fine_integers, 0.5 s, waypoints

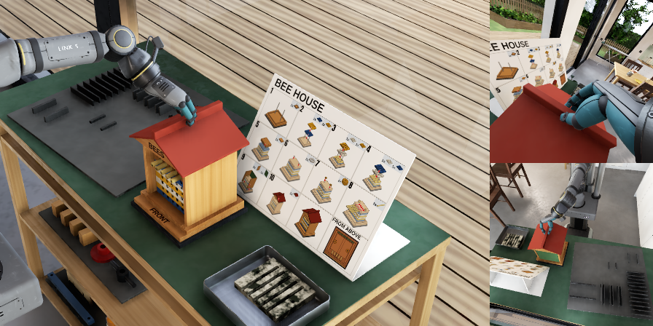R 575 -73 258, 39 1 -92, 8 -100 3, 8, tips 13 29 104, 17 50 105, 3 50 105. Base. Camera -164 -1167 1131, 51 61 -60, 78 -63 1
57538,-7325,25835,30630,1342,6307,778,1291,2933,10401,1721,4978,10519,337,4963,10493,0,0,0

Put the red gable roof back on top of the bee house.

57507,-7279,25581,30628,1343,6314,1066,1311,2724,10418,1710,5169,10537,323,5069,10495,16,0,0
